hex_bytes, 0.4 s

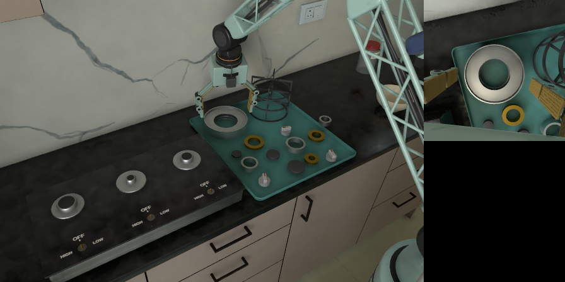R 48 813 1123, -2 99 12, 99 0 17, 176. Camera 1737, 0 65 76, 100 1 0

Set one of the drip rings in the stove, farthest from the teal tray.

7F88038C0800800800000
